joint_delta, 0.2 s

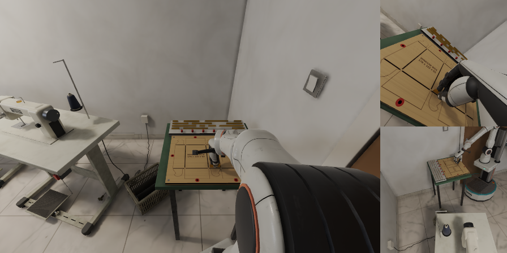R joints 28 -11 138 -5 18 -11, 467 -202 856, -3 -7 -100, 92 -39 0, 0, tips 21 58 176, 34 75 178, 9 76 177, -15 61 79, -31 59 72. Torso joints 390. Base. Head -23 36. Camera 21 122 1473, 75 -32 -59, -39 -92 0

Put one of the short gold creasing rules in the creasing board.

R502505502517492482500t501517494i498491497m499492496r500501500l501500500
